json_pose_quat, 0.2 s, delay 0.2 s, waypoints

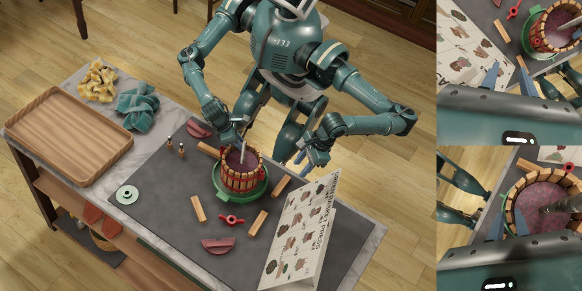R 415 156 170, -38 33 -87, 66 75 0, 22. L 405 404 272, 29 -17 -94, -51 -86 -1, 40. Base. Camera 1269 833 1594, -44 -41 -80, -71 70 4
{"right": {"position": [0.415, 0.156, 0.170], "rotation": [0.241, -0.340, -0.904, -0.090], "gripper": 0.022}, "left": {"position": [0.405, 0.404, 0.272], "rotation": [0.042, 0.950, -0.261, 0.166], "gripper": 0.040}, "base": [0.000, 0.000, 0.000]}

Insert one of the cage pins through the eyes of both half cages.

{"right": {"position": [0.417, 0.154, 0.184], "rotation": [0.243, -0.337, -0.905, -0.089]}, "left": {"position": [0.416, 0.393, 0.271]}, "base": [-0.001, 0.000, 0.000]}
